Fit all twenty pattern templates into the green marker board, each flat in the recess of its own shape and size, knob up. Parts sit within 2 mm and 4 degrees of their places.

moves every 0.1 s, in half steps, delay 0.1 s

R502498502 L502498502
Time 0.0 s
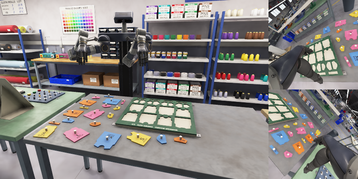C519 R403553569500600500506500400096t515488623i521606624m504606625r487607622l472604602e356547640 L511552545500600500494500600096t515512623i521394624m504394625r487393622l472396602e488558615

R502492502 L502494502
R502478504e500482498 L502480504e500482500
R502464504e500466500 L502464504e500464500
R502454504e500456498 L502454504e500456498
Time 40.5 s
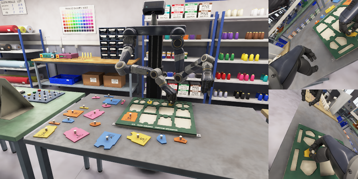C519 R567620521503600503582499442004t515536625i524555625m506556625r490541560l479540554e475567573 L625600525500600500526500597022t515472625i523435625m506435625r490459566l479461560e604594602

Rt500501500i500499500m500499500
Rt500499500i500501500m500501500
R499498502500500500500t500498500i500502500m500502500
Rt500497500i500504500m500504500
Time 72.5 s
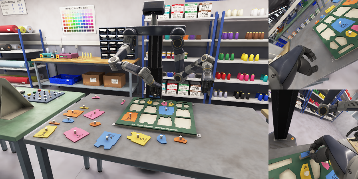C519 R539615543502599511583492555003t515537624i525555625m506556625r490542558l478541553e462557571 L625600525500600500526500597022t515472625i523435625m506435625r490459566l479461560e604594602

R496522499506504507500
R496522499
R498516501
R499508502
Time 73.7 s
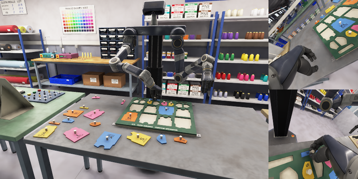C519 R539621542499600506584497554003t515537624i525556625m506556625r490542558l478541553e463559571 L625600525500600500526500597022t515472625i523435625m506435625r490459566l479461560e604594602

R497500505t500499500i500501500m500501500
Rt500498500i500502500m500502500
Rt500496500i500503500m500504500
R499500502t500495500i500504500m500505500
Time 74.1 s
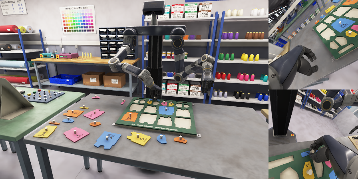C519 R539621543500600505584498554006t515536625i525557626m506557625r490542558l478541553e462560572 L625600525500600500526500597022t515472625i523435625m506435625r490459566l479461560e604594602

Rt500491500i499508500m500509500r500500502l500499502
Rt500491500i499506500m500506500r500500504l500498503
Rt500491500l500499502
Rr500500503l500500502
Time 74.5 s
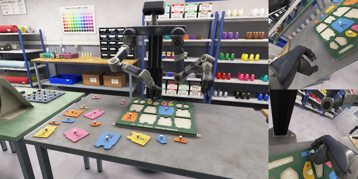C519 R539621543500600505584498554020t515530624i524564626m506565625r490542560l478540555e462560572 L625600525500600500526500597022t515472625i523435625m506435625r490459566l479461560e604594602

Rl500500502
Rr500500502
Rt500499500l500500502
Rt501500500r500500502
Rt500501500r500499501l501500502
R499496502t500497500i500504499m500503500
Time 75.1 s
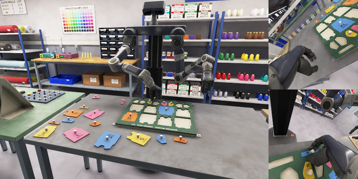C519 R539621543500600505584498554025t515525624i524565626m506566625r490542565l478540558e462560572 L625600525500600500526500597022t515472625i523435625m506435625r490459566l479461560e604594602

R497478503r500499501e493488496
R493460504t500499500i500503500e482480496
R467454509498500501500t500501500m500501500e465482507
R438454515t500502500e445486525
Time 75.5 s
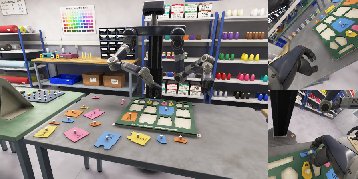C519 R538615543500600504584498554031t515523624i524569625m506568625r490541566l479540559e460557572 L625600525500600500526500597022t515472625i523435625m506435625r490459566l479461560e604594602

R406472521e431492544
R385490525500498500500t500504500i500496500m500497500e425498560
R377498527t500503500i500498500m500498500e427500567
R377500527500498500500t500506499i499496499m500497499r500500497l500500498e434496570
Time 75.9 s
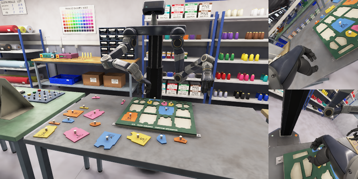C519 R512610548500600503584498554025t515527624i524566626m506567625r490541566l479540559e441556585 L625600525500600500526500597022t515472625i523435625m506435625r490459566l479461560e604594602

R379498527t500499500i500499500m500499500r500499500l500499500e442492570
R379498527500498500500t500503499i500497499m500498499r500500499l500500499e448488568
R376500525t500500501i500500501m500500501r500500502l500500501e455486564
R376500525499498502500t500502500i500499500m500499500r500500501e463484562
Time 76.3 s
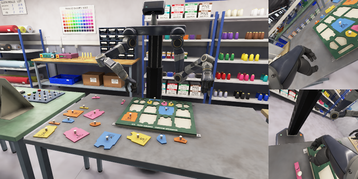C519 R488610553501600502583498555021t515529624i524564625m506565625r490540565l479539559e431554597 L625600525500600500526500597022t515472625i523435625m506435625r490459566l479461560e604594602

R378500525t500504500i500498500m500498500r500500498l500500498e470482556
R378500525t500499500i500501500m501500500r500500501l500500501e474480549
R379500527500498500500i500501500m500501500e477480544
R379498527e481478536
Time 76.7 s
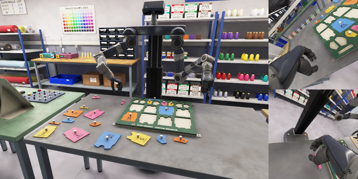C519 R461610558500600501583499556019t515530624i524564625m507564625r490540565l478539559e424550611 L625600525500600500526500597022t515472625i523435625m506435625r490459566l479461560e604594602

R380498524e486478525
R382500524499498502500e488476518
R392502523e491480511
R406504521e494484502
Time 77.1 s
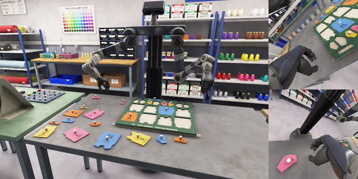C519 R434610564500600501582500557022t515528624i524565625m506566625r490540566l478539560e420546618 L625600525500600500526500597022t515472625i523435625m506435625r490459566l479461560e604594602

R428516515e498490494
R449526512
R471526508
R486522504498498501500
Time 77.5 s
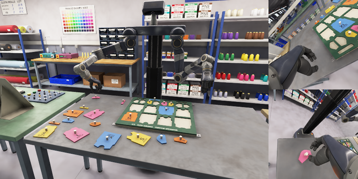C519 R419614567500600501582499557022t515528624i524565625m506566625r490540566l478539560e420544618 L625600525500600500526500597022t515472625i523435625m506435625r490459566l479461560e604594602

R497514503
R501506502
hold
hold
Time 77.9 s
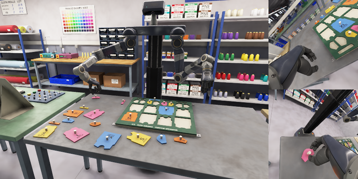C519 R418617567500600500582500558022t515528624i524565625m506566625r490540566l478539560e420545617 L625600525500600500526500597022t515472625i523435625m506435625r490459566l479461560e604594602

hold
hold
R502498501
R504498501
R504498501
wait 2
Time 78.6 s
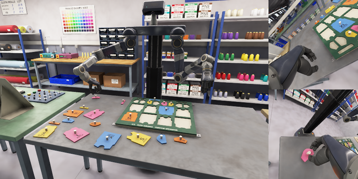C519 R418617567500600500582500558022t515528624i524565625m506566625r490540566l478539560e420545617 L625600525500600500526500597022t515472625i523435625m506435625r490459566l479461560e604594602

R503516503500502500500
R503532505
R503530503
R501520502t500504500i500496500m500496500
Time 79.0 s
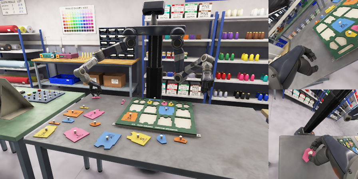C519 R418622567500600500582500557022t515528624i524565625m506566625r490540566l478539560e421547616 L625600525500600500526500597022t515472625i523435625m506435625r490459566l479461560e604594602

R501510502i500495500
R502502501t500504500i500495500m500495500
Rt500504500i500495500m500495500
Ri500495500m500495500
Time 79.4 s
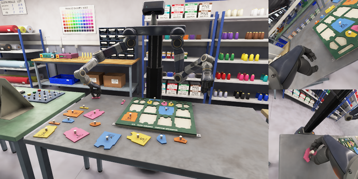C519 R418624567500600500582500557013t515532624i524560625m506561625r490540566l478539560e422549616 L625600525500600500526500597022t515472625i523435625m506435625r490459566l479461560e604594602

Rt500503500i500495500m500495500
Rt500504500i500495500m500495500
Rt500502500m500495500
Rt500501500i499498500m500499500
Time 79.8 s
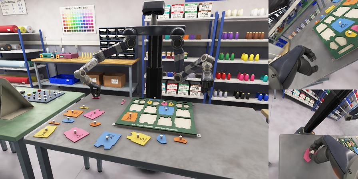C519 R418624567500600500582500557006t515535625i524555626m506555626r490540566l478539560e422549616 L625600525500600500526500597022t515472625i523435625m506435625r490459566l479461560e604594602

Rt501506498i499497498m500498498r500500498l501500498
R501496502t501508497r500500497
R502478501t501509498i499495499m500496499l501500497
R508456500500504500500t500507498i499495499m500496499r500500497
R523442494502514499500r500500497l500500497e490478515
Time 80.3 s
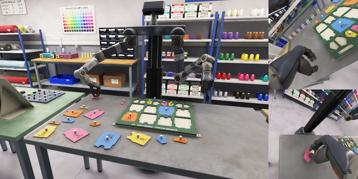C519 R418622567500600500582500557004t515536624i524555626m506555625r490540564l479539558e421548616 L625600525500600500526500597022t515472625i523435625m506435625r490459566l479461560e604594602

R542438489502524499500r500500497e491482519
R569458479502538499500e499504525
R590484474502550499500t501507498r500501498l500501498e505524528
R600496471502554499500e510534528
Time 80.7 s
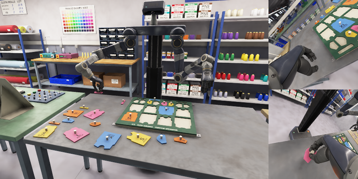C519 R428611564500600501591500540004t515535624i524554626m507555626r491540561l479539555e420546621 L625599525500600500526500597022t515472625i523435625m506435625r490459566l479461560e604594602

R599498469502556499500e514536527
R599498469501556498500r499501499l500501499e516536527
R599500469501556498500e517536524
R599500469502556499500e516534521
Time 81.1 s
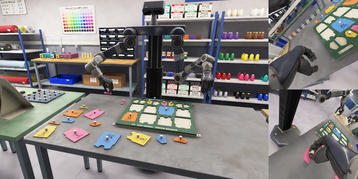C519 R450610557501600503600499499004t515535624i524554626m507555626r490541559l479541553e422553627 L625600525500600500526500597022t515472625i523435625m506435625r490459566l479461560e604594602

R599500469500556500500e517530516
R599500469499556498500e517528510
R599500469499556498500e516528500
R600502471499556498500e518528489
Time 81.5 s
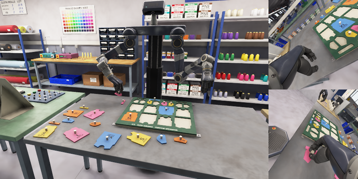C519 R472610550503600504591499458004t515535624i524554626m507555626r490542559l478541553e426559630 L625600525500600500526500597022t515472625i523435625m506435625r490459566l479461560e604594602

R600500471499556498500e523532477
R599500469499556498500e534544466
R599500469498556499500
R592500473498552499500
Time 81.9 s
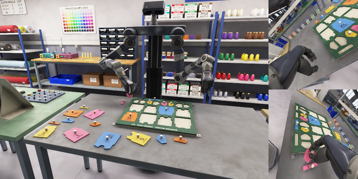C519 R494610543506600503565499424004t515535624i524554626m507555626r490542559l478541553e431567625 L625600525500600500526500597022t515472625i523435625m506435625r490459566l479461560e604594602

R579500477498544499500
R563504481498536499500
R550510486498528501500
R533516491500518500500
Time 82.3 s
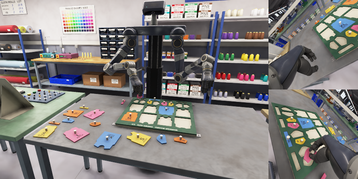C519 R511610537508600500535497406004t515535624i524554626m507555626r490542559l478541553e445579617 L625600525500600500526500597022t515472625i523435625m506435625r490459566l479461560e604594602

R518518497500510500500
R504514501t502507498m499496498
R501506502
hold
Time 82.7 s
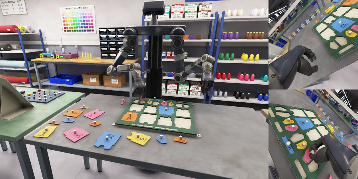C519 R516614536508600499526497404004t515535624i524554626m506555626r490542559l478541553e451583615 L625600525500600500526500597022t515472625i523435625m506435625r490459566l479461560e604594602

hold
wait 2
R499500502
R497500503
hold
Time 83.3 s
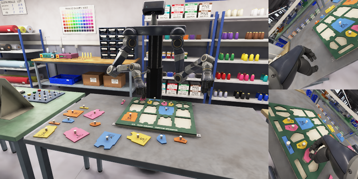C519 R516614536508600499526497404003t515535624i524554626m506554625r490542559l478541553e451583616 L625600525500600500526500597022t515472625i523435625m506435625r490459566l479461560e604594602

hold
hold
R500512500500504500500
R500524500498506499500
R499522502498504499500
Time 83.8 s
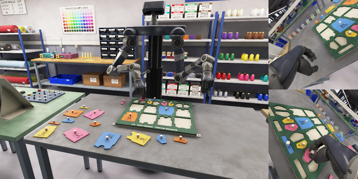C519 R516615535508600499525497403003t515535624i524554626m506554625r490542559l478541553e452583616 L625600525500600500526500597022t515472625i523435625m506435625r490459566l479461560e604594602

R499514502
R498510501
hold
R496502499
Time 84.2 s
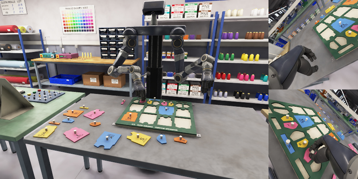C519 R516619535508600498523496403003t515535624i524554626m506554625r490542559l478541553e453585619 L625600525500600500526500597022t515472625i523435625m506435625r490459566l479461560e604594602

R493500498
R496502499499500504500
R501504502496500509500t500505499i499497499m500499500e501498489
R503504503497500511500t500506499i499496499l500499501
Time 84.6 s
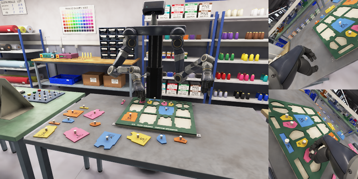C519 R515620535507600498524496403003t516535624i524554626m506553625r490542559l478541553e452584618 L625600525500600500526500597022t515472625i523435625m506435625r490459566l479461560e604594602

R503504503498500509500t500505499i499497499
Rt500502499i500499499l501500500
Rt500499500i500501500m500500499l500501499
Rt500498500i500502500m500502500
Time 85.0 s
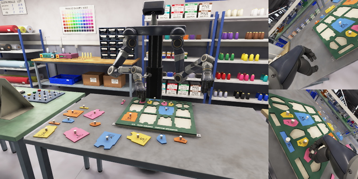C519 R515621535501600497524496403004t515535625i524554626m506553625r490542559l478540554e453584617 L625600525500600500526500597022t515472625i523435625m506435625r490459566l479461560e604594602

Rt500496500i500503500m500504500
Rt500495500i500504500m500505500
Rt500491500i499510500m500510500r500500502l501498503
Rt500491500r500500503l500499503
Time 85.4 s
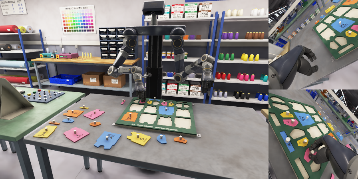C519 R515621535501600497524496403010t515532624i524557626m506557625r490542559l478541553e453585617 L625600525500600500526500597022t515472625i523435625m506435625r490459566l479461560e604594602

Rt500492499i500505499r500500504l500500503
Rt500494499l500500503
Rt500497500r500500502
Rt500503501r500500502
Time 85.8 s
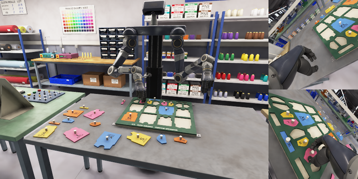C519 R515621535501600497524496403027t515523624i524565625m506565625r490542562l478540556e453585617 L625600525500600500526500597022t515472625i523435625m506435625r490459566l479461560e604594602

Rt500506501l501500501
Rt500507500l501500501
Rt500506500r500499501
R501498502t499500500i500504500m501504500l500499501
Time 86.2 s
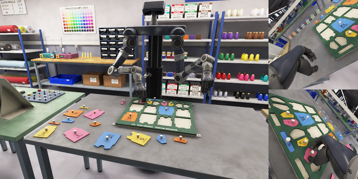C519 R515621535501600497524496403023t515527624i524565625m506565625r490542564l478540558e453585617 L625600525500600500526500597022t515472625i523435625m506435625r490459566l479461560e604594602

R499480502r500499501
R494460502500502500500t500497500r500499501
R472452497500512500500t500497500m500501500
R447454494500520500500
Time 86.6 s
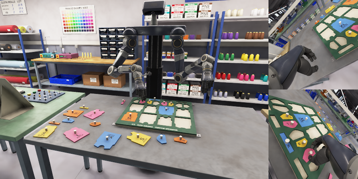C519 R515617535501600497523497403027t515527624i524569625m507569625r490540566l478539559e453584616 L625600525500600500526500597022t515472625i523435625m506435625r490459566l479461560e604594602

R418472489500530500500
R398490484500538500500t500503500i500497500m500496500e487496528
R390498484502540499500t501504499i499499500m500498499
R390500484502540501500t501508499i499498500m500497499r500500497l501501498
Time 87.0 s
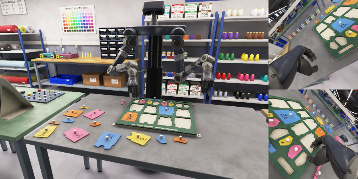C519 R498610532501600497501497400028t515525624i524568625m507568625r490540566l478539559e450583619 L625600525500600500526500597022t515472625i523435625m506435625r490459566l479461560e604594602

R393500486501540502500t500501500i500501500m499500500r501500500l501500500
R392498484500540500500t500503500i500498500m500498500r500500499l501500499e490496509
R390498484500540500500t499498501m500499501r500500502l500500501e485492500
R390498484501540502500t500502500i500499500r500500501e486490493
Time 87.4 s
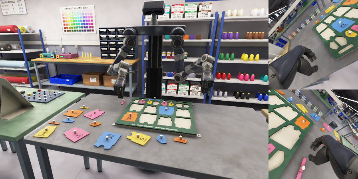C519 R474610528500600498470498404022t515530624i524567625m506566625r490540565l479539559e449583623 L625600525500600500526500597022t515472625i523435625m506435625r490459566l479461560e604594602

R392500484502540499500t500498500i500499500l500500501e486488487
R392500484502540499500e483486482
R393498486501540502500e482484480
R393498486501540502500e481480476
